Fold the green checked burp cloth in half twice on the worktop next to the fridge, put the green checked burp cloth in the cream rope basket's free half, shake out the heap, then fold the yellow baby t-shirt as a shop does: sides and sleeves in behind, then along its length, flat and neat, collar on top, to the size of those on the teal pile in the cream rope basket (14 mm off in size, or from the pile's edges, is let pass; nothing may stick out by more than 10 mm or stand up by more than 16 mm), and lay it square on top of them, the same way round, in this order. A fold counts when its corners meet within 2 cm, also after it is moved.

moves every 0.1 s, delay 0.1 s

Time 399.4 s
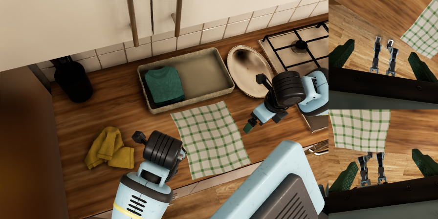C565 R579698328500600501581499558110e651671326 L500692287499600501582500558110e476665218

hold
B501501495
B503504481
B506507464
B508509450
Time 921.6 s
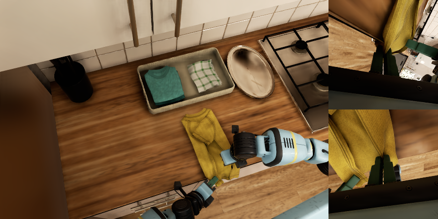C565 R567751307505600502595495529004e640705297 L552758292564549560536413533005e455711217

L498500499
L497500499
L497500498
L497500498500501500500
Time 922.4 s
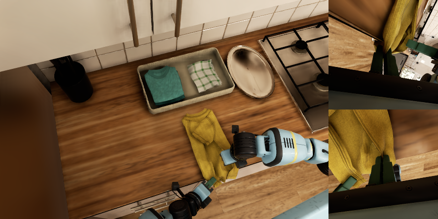C565 R567751307505600502595494529002e640705297 L550758291564549559536413533005e454710215

R500500500500500500509
hold
R500500500500500500509
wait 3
R502499501499500502492
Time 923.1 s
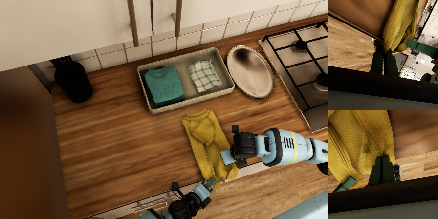C565 R567751307505600502595494529003e640705297 L549758291564549559536413533005e454710215

R504497501499500504500
R506496502498500507500
R506495502497500508500
R507496502497501509500
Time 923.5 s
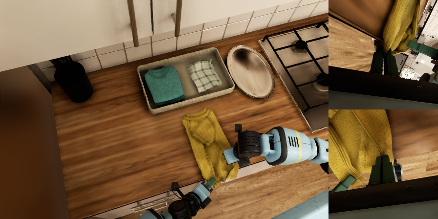C565 R568750308499600500596501529002e645706298 L549758291564549559536413533005e454710215

R507497502497501509500
R508498502497500509500
R508498502497500509500
R508498502497500509500
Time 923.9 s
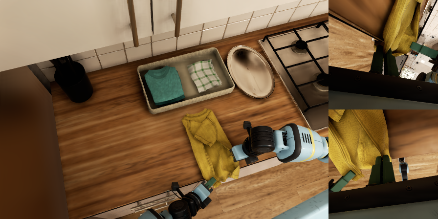C565 R571748309486599496595515528002e654708298 L549758291564549559536413533005e454710215

R508498502497500509500e523505497
R507499502497500508500
R506499502498500507500
R505499502499500506500
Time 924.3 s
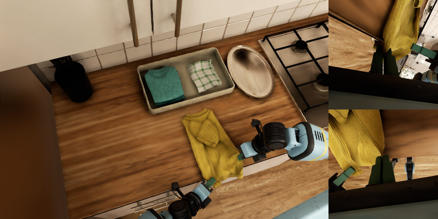C565 R575748310473596491592528528002e663711297 L549758291564549559536413533005e454710215

R504500501499500504500
hold
hold
hold
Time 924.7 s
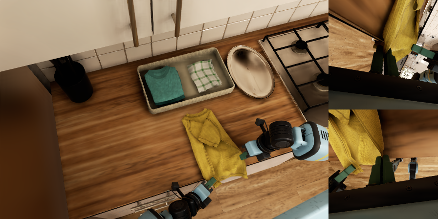C565 R577748310467594490590534527002e667713296 L549758291564549559536413533005e454710215

hold
hold
hold
hold
